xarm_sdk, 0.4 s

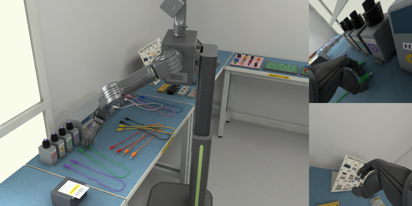R 182 -600 1161, 26 -17 -95, 59 -75 29, 30, tips 13 18 104, 20 61 105, 5 60 105, -8 34 56, -18 33 50. L 522 207 817, 8 -5 -100, -52 -85 0, 25, tips 13 -21 104, 20 -58 106, 5 -58 105, -8 -34 56, -18 -33 50. Base. Camera -102 1671 1896, 15 -87 -46, -99 -17 1
right.set_servo_cartesian([181.8, -600.1, 1161.2, 162.9, -5.2, 39.9])
right.set_gripper_position(314)
right.move_thumb(13.0, 18.1, 104.4)
right.move_index(19.7, 60.6, 105.0)
right.move_middle(5.3, 60.4, 105.1)
right.move_ring(-8.1, 33.6, 55.6)
right.move_little(-17.6, 32.6, 49.7)
left.set_servo_cartesian([521.7, 206.8, 816.6, -180.0, -5.2, -31.6])
left.set_gripper_position(263)
left.move_thumb(13.0, -20.6, 104.5)
left.move_index(20.3, -58.1, 105.6)
left.move_middle(5.5, -58.2, 105.0)
left.move_ring(-8.4, -33.6, 55.7)
left.move_little(-17.8, -32.9, 50.2)
base.move(0.0, 0.0, 0.0)

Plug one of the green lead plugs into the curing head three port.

right.set_servo_cartesian([182.1, -599.9, 1161.1, 162.9, -5.2, 39.9])
right.set_gripper_position(317)
right.move_thumb(13.1, 17.9, 104.4)
right.move_index(20.0, 60.6, 105.0)
right.move_middle(5.2, 60.5, 105.0)
right.move_ring(-8.1, 33.6, 55.7)
right.move_little(-17.3, 32.6, 49.7)
left.set_servo_cartesian([521.7, 206.8, 812.0, -179.9, -5.2, -31.7])
left.set_gripper_position(183)
left.move_thumb(13.0, -25.6, 104.5)
left.move_index(20.3, -53.1, 105.7)
left.move_middle(5.5, -55.0, 105.4)
left.move_ring(-8.4, -33.6, 55.8)
left.move_little(-17.2, -32.5, 50.2)
base.move(0.0, 0.2, 0.0)
